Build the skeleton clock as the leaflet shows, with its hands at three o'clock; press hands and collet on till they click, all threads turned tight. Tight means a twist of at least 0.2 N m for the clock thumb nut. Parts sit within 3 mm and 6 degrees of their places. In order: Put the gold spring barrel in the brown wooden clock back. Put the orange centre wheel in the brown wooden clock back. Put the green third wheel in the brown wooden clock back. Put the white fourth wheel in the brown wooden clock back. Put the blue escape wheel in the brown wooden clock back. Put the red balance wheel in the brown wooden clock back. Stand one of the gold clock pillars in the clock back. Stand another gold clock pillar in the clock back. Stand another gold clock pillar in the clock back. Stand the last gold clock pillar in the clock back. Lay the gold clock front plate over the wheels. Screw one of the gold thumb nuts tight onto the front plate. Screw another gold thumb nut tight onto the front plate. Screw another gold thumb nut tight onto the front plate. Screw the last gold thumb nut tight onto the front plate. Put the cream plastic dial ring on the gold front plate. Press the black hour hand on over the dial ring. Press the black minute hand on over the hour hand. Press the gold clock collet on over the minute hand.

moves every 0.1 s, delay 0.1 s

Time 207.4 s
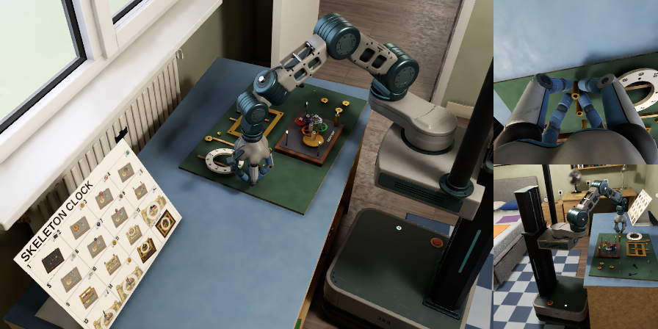C544 R508774519500600500487500599020t500480657i519500657m500519657r481500657e567669543

Ri496500500m500496500r504500500
Rt500504500i496500500r504500500
Rt500504500i495500500m500496500r505500500
Ri495500500m500496500r505500500
Rt500499500i499500499m500499500r502500499
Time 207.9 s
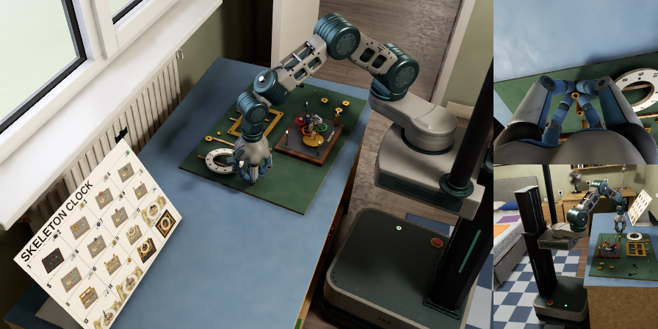C544 R508774519500600500487500599011t500485657i515500658m500515657r485500658e567669543

Rt500504498i492500495m500493496r508500495
Rt500508495i485500491m500486492r515500491
Rt500511494i482500489m500483490r518500489
R502498500i483500490
R501495500
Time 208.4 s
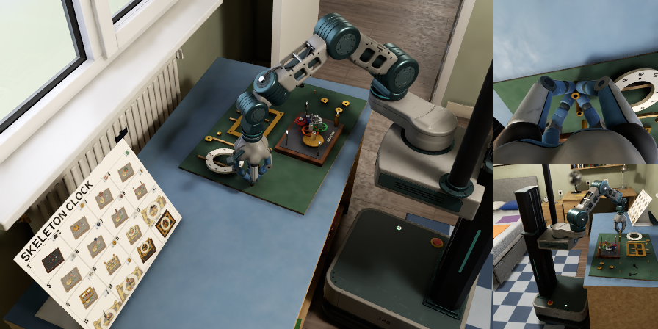C544 R509774519500600500487500599008t500486656i513500657m500513657r487500657e567669543

R501488499
R501481499
R507473502500502500500
R516468507500504500500
R528470513500506500500
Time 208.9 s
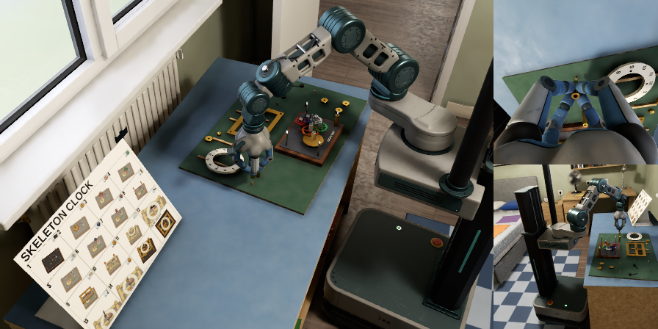C544 R510765520500600500489500599008t500486656i513500657m500513657r487500657e571665544

R539479519500507500500
R545485522500507500500
R548487523500507499500
R548488522500507499500
R548488523501507499500
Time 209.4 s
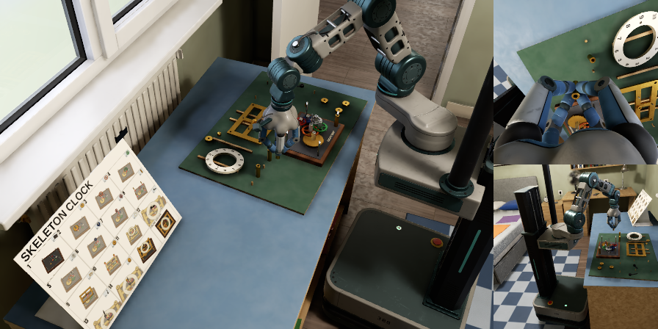C544 R531754531499600499501501600008t500486656i513500657m500513657r487500657e590653554

R548488523501507499500
R548488522500508499500
R546489521500507499500
R542489520500506499500
R533494515500505499500
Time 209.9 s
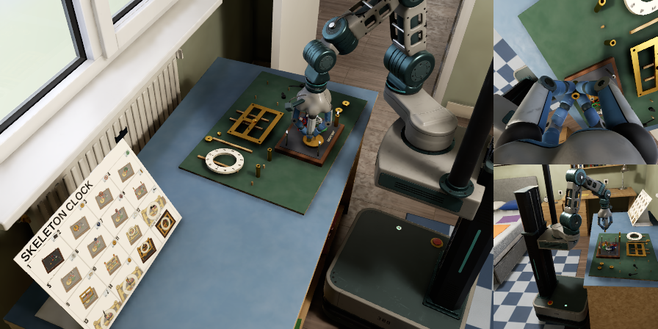C544 R555748543499600500514500599008t500486656i513500657m500513657r487500657e613645565

R520503509500504499500
R509507503
R503505500501501499500
R502501499
hold
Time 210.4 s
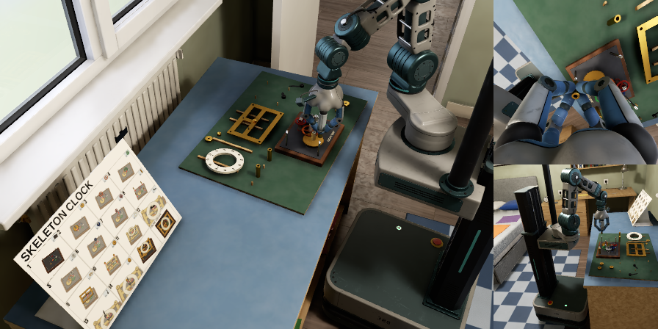C544 R562748546500600500519500598008t500486656i513500657m500513657r487500657e621643569

hold
R501503499
R502507500
R502509500
R502509500
R502509499
